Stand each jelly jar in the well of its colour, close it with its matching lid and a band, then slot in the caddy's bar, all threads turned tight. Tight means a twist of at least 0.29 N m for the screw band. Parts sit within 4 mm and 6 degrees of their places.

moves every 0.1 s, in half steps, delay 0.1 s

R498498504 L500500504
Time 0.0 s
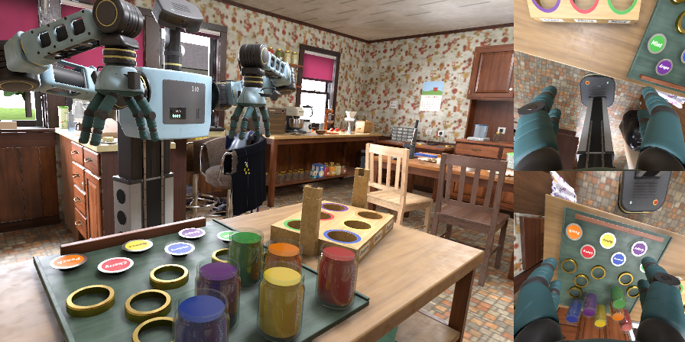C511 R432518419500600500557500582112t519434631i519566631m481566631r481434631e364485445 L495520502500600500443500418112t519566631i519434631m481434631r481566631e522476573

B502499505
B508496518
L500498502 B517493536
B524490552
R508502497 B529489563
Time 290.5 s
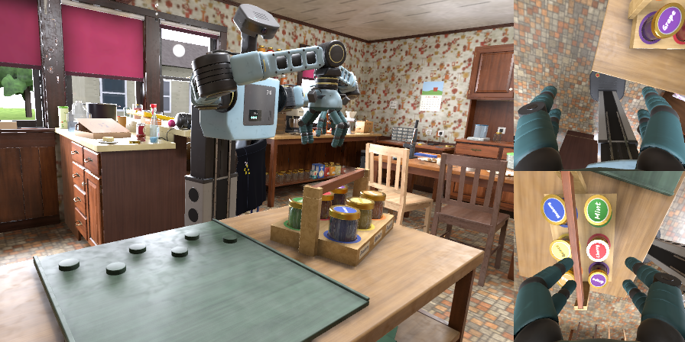C511 R541519480501600500418501558070t519457631i519543631m481543631r481457631e470483456 L558520556500600500442500419112t519566631i519434631m481434631r481566631e594476622

hold
hold
hold
hold
hold
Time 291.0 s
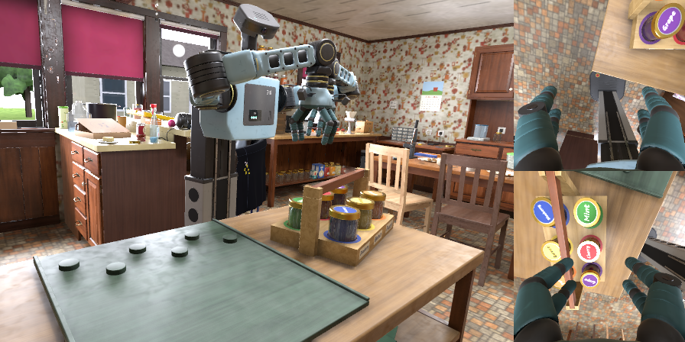C511 R538519482500600500418500558070t519457631i519543631m481543631r481457631e468483456 L559520555500600500442500419112t519566631i519434631m481434631r481566631e594476622

hold
hold
hold
hold
hold
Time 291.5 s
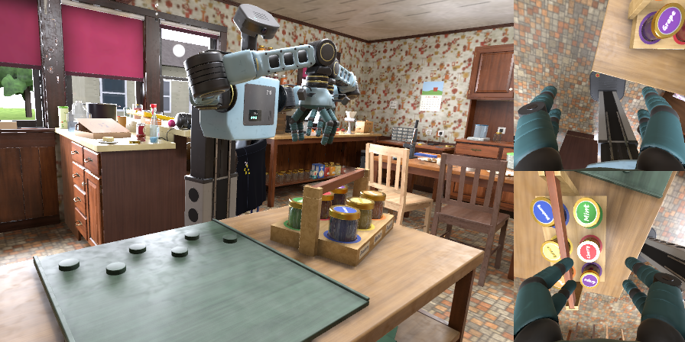C511 R538519482500600500418500558070t519457631i519543631m481543631r481457631e468483456 L558520555500600500442500419112t519566631i519434631m481434631r481566631e594476622

hold
hold
hold
hold
hold
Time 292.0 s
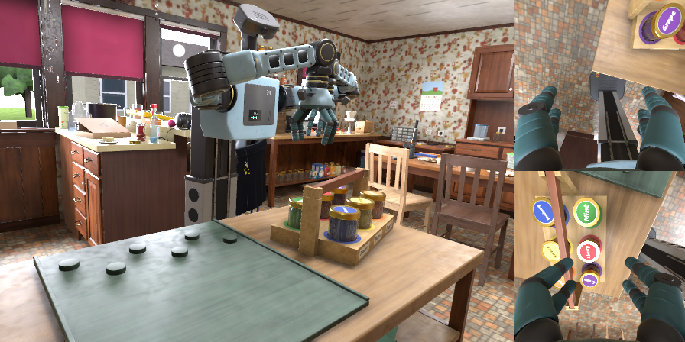C511 R538519482500600500418500558070t519457631i519543631m481543631r481457631e468483456 L558520555500600500442500419112t519566631i519434631m481434631r481566631e594476622

done
